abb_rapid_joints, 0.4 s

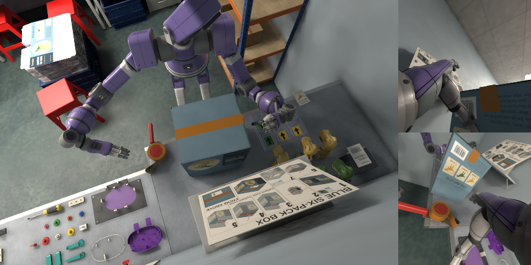R joints 57 61 -3 68 101 -102 -73, 453 -445 1030, 6 15 -99, 36 92 17, 96, tips 15 -36 106, 21 129 107, 4 131 108, -13 131 104. L joints 48 19 24 85 123 -78 -38, 510 244 1165, 19 -98 -6, -43 -3 -90, 96, tips 15 36 106, 21 -130 107, 4 -130 108, -12 -130 104. Torso joints 462. Base. Camera 836 5 2097, -35 -1 -94, 17 98 -8
T_ROB_R: MoveAbsJ [57.0,61.1,-2.7,68.2,100.6,-102.2,-73.1], vmax, fine, tool0;
T_ROB_R: g_MoveTo 96.0;
T_ROB_R: Set_thumb [15.1,-36.2,106.2];
T_ROB_R: Set_index [20.9,129.5,107.1];
T_ROB_R: Set_middle [4.0,130.8,108.2];
T_ROB_R: Set_ring [-12.6,130.9,104.1];
T_ROB_L: MoveAbsJ [47.7,19.0,24.4,84.5,123.1,-77.6,-38.5], vmax, fine, tool0;
T_ROB_L: g_MoveTo 96.0;
T_ROB_L: Set_thumb [15.0,36.5,106.3];
T_ROB_L: Set_index [21.1,-129.9,106.8];
T_ROB_L: Set_middle [4.2,-130.4,107.9];
T_ROB_L: Set_ring [-12.4,-130.5,104.4];
Set_torso [462.3];
Set_base [0.0,0.0,0.0];

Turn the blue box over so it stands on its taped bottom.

T_ROB_R: MoveAbsJ [55.7,53.9,-1.2,69.0,113.5,-100.5,-50.5], vmax, fine, tool0;
T_ROB_R: Set_thumb [15.0,-36.4,106.0];
T_ROB_R: Set_index [20.9,130.1,106.9];
T_ROB_R: Set_ring [-12.6,131.0,104.0];
T_ROB_L: MoveAbsJ [46.0,18.6,24.6,82.8,124.9,-79.8,-37.5], vmax, fine, tool0;
T_ROB_L: Set_thumb [15.2,36.6,106.2];
T_ROB_L: Set_index [21.2,-130.2,106.6];
T_ROB_L: Set_middle [4.3,-129.9,108.7];
T_ROB_L: Set_ring [-12.3,-130.2,104.9];
Set_torso [461.4];
Set_base [-0.1,0.2,0.0];
